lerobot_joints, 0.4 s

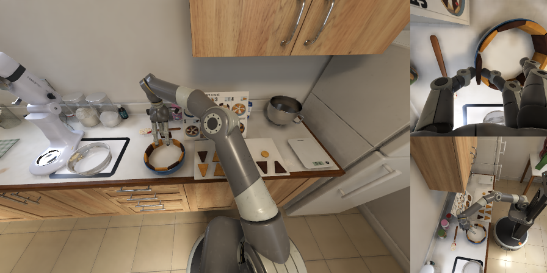R joints -28 56 45 50 -68 105 -165, 543 513 119, -5 -2 -100, -97 -22 5, 8, tips 0 -17 175, 30 96 176, 0 14 177, -30 94 177. Torso joints 740. Base. Head 11 47. Camera 18 172 695, 67 13 -73, 18 -98 0
{"j1.pos": -28.0, "j2.pos": 56.5, "j3.pos": 45.3, "j4.pos": 50.2, "j5.pos": -67.6, "j6.pos": 104.7, "j7.pos": -164.9, "grip.pos": 5, "thumb_x.pos": 0.0, "thumb_y.pos": -17.2, "thumb_z.pos": 175.3, "index_x.pos": 30.3, "index_y.pos": 95.8, "index_z.pos": 175.6, "middle_x.pos": 0.0, "middle_y.pos": 14.4, "middle_z.pos": 177.5, "ring_x.pos": -30.3, "ring_y.pos": 94.2, "ring_z.pos": 176.6, "t1.pos": 739.7, "forward.pos": 0.0, "left.pos": 0.0, "turn_left.pos": 0.0, "pan.pos": 10.7, "tilt.pos": 47.1}

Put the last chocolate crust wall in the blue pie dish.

{"j1.pos": -27.2, "j2.pos": 56.5, "j3.pos": 45.8, "j4.pos": 51.5, "j5.pos": -67.0, "j6.pos": 103.0, "j7.pos": -163.4, "grip.pos": 0, "thumb_x.pos": 0.0, "thumb_y.pos": -10.8, "thumb_z.pos": 172.9, "index_x.pos": 30.3, "index_y.pos": 95.4, "index_z.pos": 175.8, "middle_x.pos": 0.0, "middle_y.pos": 3.8, "middle_z.pos": 173.6, "ring_x.pos": -30.3, "ring_y.pos": 94.1, "ring_z.pos": 176.7, "t1.pos": 739.7, "forward.pos": 0.0, "left.pos": 0.0, "turn_left.pos": 0.0, "pan.pos": 10.6, "tilt.pos": 47.1}
